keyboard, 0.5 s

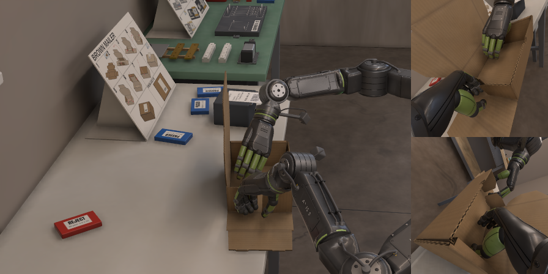R 82 906 1560, -42 91 -2, -4 -4 -100, 51, tips 12 17 124, 20 82 125, 4 84 125, -13 85 122, -27 87 109. L 97 895 1365, -4 99 15, 70 14 -70, 18, tips 15 -33 123, 21 -66 125, 4 -66 125, -13 -68 122, -28 -69 109. Base. Camera 1724, -2 45 89, 100 4 0

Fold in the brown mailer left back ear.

R> z8 L> d2 r1 w42 k4 e15 j1 z9 index 0 2 -1
